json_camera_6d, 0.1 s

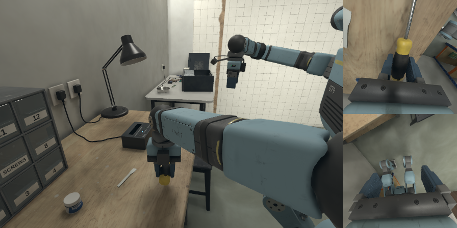R 290 -148 857, 2 92 39, 40 -36 84, 94. L -18 172 552, 2 92 39, 100 0 -6, 33. Camera 433, -2 -92 -39
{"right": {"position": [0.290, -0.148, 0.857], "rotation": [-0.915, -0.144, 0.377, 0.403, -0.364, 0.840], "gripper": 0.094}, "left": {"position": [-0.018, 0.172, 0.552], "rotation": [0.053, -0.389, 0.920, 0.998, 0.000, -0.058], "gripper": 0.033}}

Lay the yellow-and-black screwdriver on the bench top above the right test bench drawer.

{"right": {"position": [0.290, -0.147, 0.857], "rotation": [-0.915, -0.143, 0.376, 0.402, -0.363, 0.841], "gripper": 0.094}, "left": {"position": [-0.014, 0.154, 0.589], "rotation": [0.053, -0.388, 0.920, 0.998, 0.001, -0.057], "gripper": 0.000}}
